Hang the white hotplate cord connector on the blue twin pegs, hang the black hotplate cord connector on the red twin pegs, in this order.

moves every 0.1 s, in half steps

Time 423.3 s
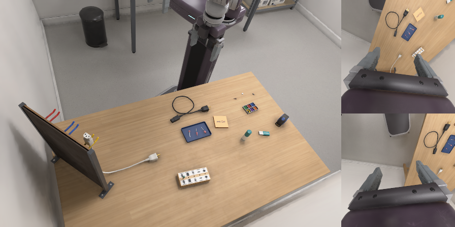C556 R503655506500600500567500426094e516551555 L549644422500600499568500426094e573552477

R500498503 L500498503
B502498500
B508491500
B516482500
B524473500
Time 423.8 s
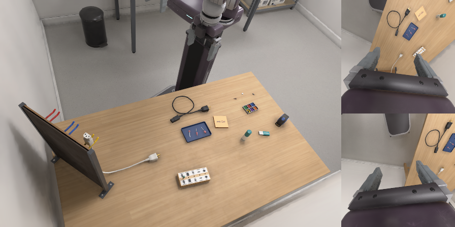C556 R498654506499600500567501426094e511551556 L545644422499600499568500427094e568552477

B531465499
R487502501 B537458499
B541454500
B544451500
B546449499
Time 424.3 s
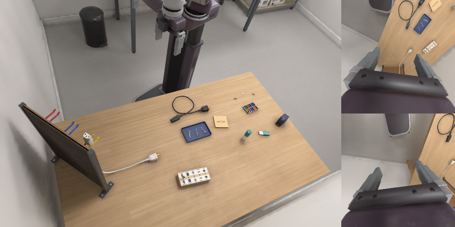C556 R465655510500600500567500426094e482551559 L512644426500600499568500426094e539552480

B545450499
B543452500
B539457500
B534462499
B527469499
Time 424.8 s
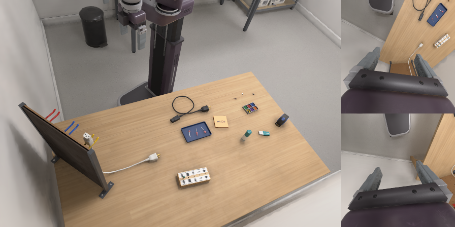C556 R434655513500600500567500426094e450551562 L479644429500600499567499426094e507552483

B520477500
B512487500
hold
hold
hold
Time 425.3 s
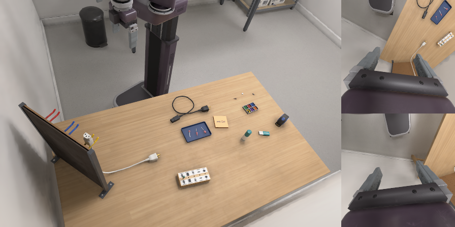C556 R428655514500600500567500426094e441551563 L474644429500600499567500426094e498552485

hold
hold
hold
hold
hold
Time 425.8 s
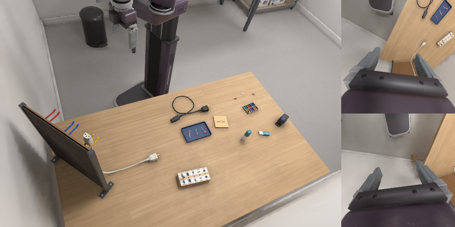C556 R428655513500600500567500426094e441551563 L474644429500600499567500426094e498552484

hold
L500504489493498504500
L496512470484494507494
L489522443472490511500
L484532417459488518491
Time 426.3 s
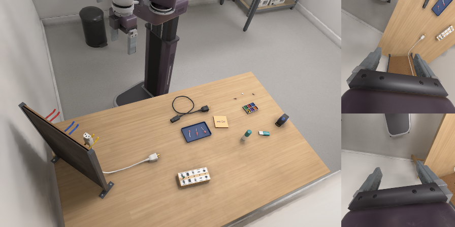C556 R428655513500600500567500426094e441551563 L473648420494599485571494430083e498553483

L483540395451488521500
L484542388448490521494
L483542384445490521500
L484540385443490523495
L483538384445490527500
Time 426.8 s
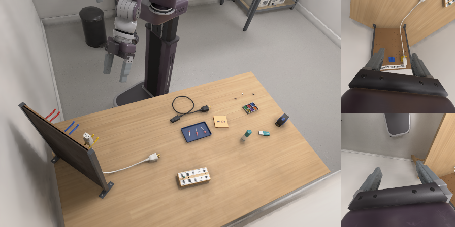C556 R428655513500600500567500426094e441551563 L468659390480579442580479444072e495560469

L483536384446490531495
L483536390449492540500
L481534394451496547494
L481528402453502550500
L483526412455508551496
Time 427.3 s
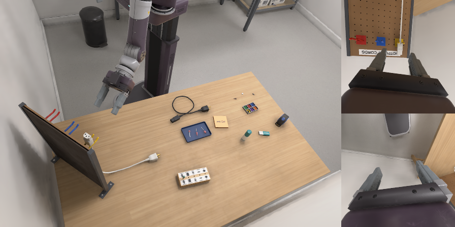C556 R428655513500600500567500426094e441551563 L463668361460537416588490454057e493584445

L484520428456512547500
L487516445459512541500
L493508465468510530500
L496504482479508518500
L500498494489504509500
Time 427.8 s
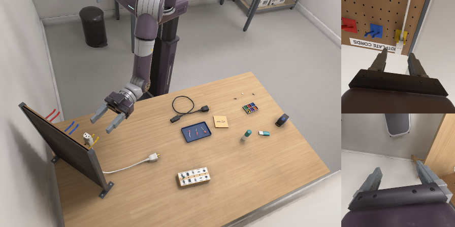C556 R428655513500600500567500426094e441551563 L460672348447501415585500447057e496611433

L500498503494502503497
L500496503497500500497
L500498503
L500498503500500500500
hold
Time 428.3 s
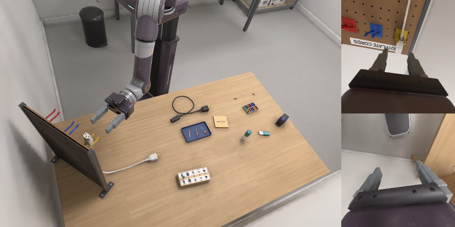C556 R428655513500600500567500426094e441551563 L461671348447500415585500447054e496612432

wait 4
L500494506
hold
L500496506
hold
hold
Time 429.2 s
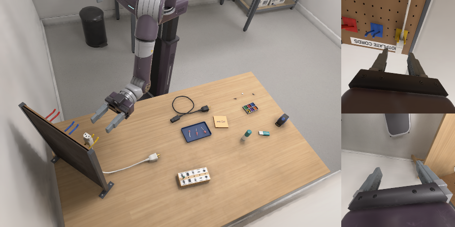C556 R428655513500600500567500426094e441551563 L461671349447500415585500447054e496612432

L497496497
L493496490
L486498480
L482500470
L477500463500498500500
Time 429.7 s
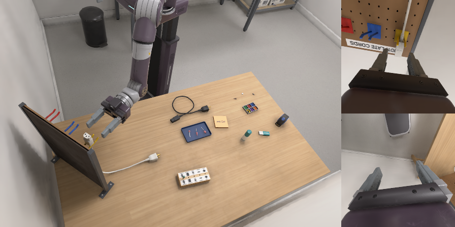C556 R428655513500600500567500426094e441551563 L457671343447500415585500447054e495615432

L476500459
L476500459500498500500
L479500465
L486498477
L493496487
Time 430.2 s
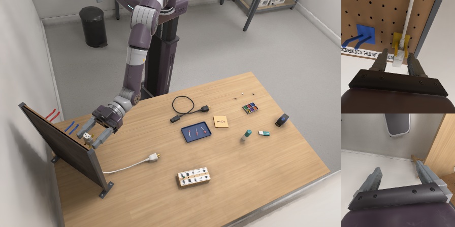C556 R428655513500600500567500426094e441551563 L452672334448500415585500448054e492622431

L497498497
hold
L500496503
L500496503500498500460
L500496503500500500460
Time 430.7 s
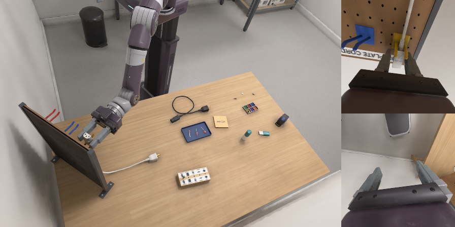C556 R428655513500600500567500426094e441551563 L452672333448500414586500448025e492623431

L500498503500500500461
hold
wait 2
L500492503
L500486503
L501472504
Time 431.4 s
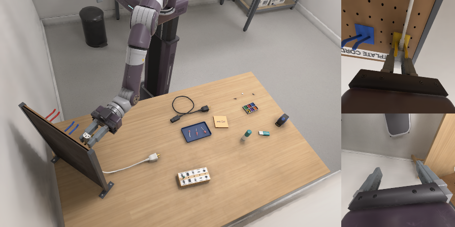C556 R428655513500600500567500426094e441551563 L452671333448500415585500448023e492622431

L501464507
L509466520
L517472534
L520482551
L513490561
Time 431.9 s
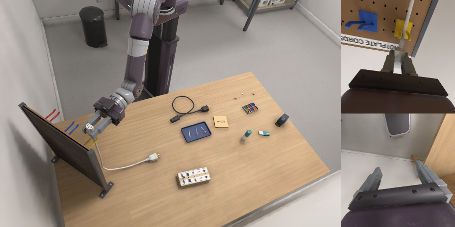C556 R428655513500600500567500426094e441551563 L455665339448500414586500448023e493612432

L485496564
L453498558
L435498554
L432500548
L448498535
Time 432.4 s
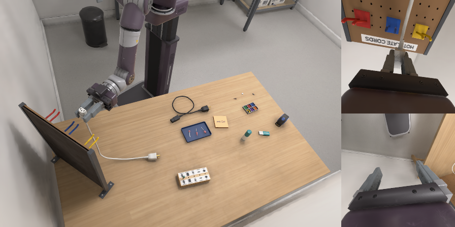C556 R428655513500600500567500426094e441551563 L444665353448500414586500448023e485606437

L469498523
L486496511
hold
hold
hold
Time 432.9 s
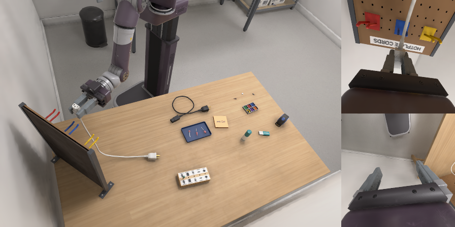C556 R428655513500600500567500426094e441551563 L440665356448500415585500448023e482606438

L496496499
L491496492
L486496480
L483500472
L482504470500502500500
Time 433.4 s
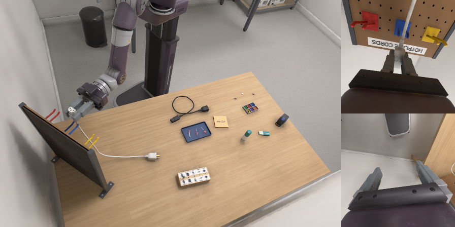C556 R428655513500600500567500426094e441551563 L437665351448500415585500448023e481609437

L482510476
L484516482
L489520486
L491522489
L491520492
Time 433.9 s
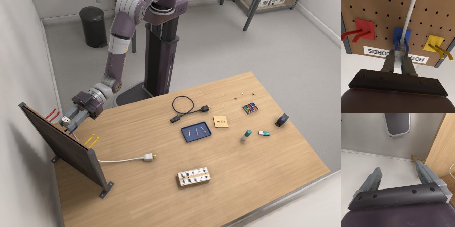C556 R428655513500600500567500426094e442551563 L433670345447500415585500447023e479617436

L494514494
L496508499
L499502501
hold
L500500503
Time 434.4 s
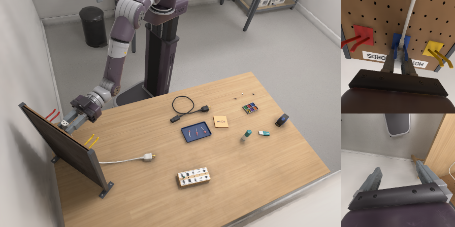C556 R428655513500600500567500426094e442551563 L432672344447500415585500447023e479620435

hold
L500500503500500500537
hold
hold
hold
